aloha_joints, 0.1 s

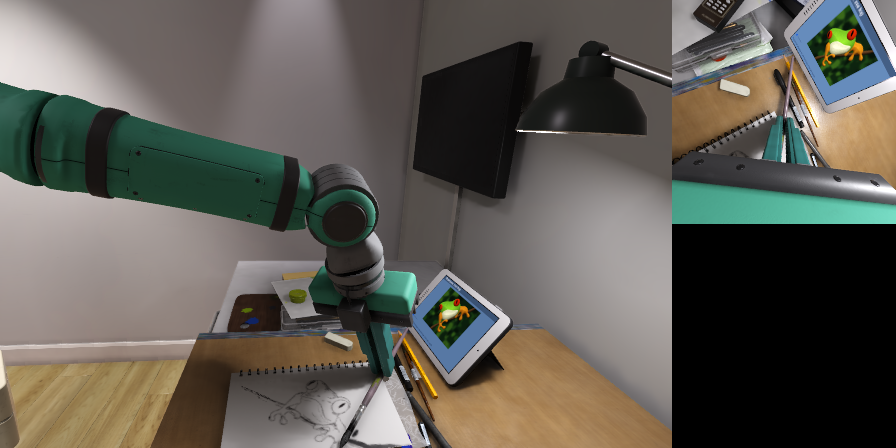R joints -27 76 -91 30 -83 58 -58, 650 633 33, 1 39 -92, 93 32 14, 7. Camera 907 259 366, -67 69 -27, 70 71 5
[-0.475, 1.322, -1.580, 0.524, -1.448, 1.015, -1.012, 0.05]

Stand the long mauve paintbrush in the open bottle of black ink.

[-0.431, 1.336, -1.590, 0.608, -1.461, 1.000, -0.955, 0.00]
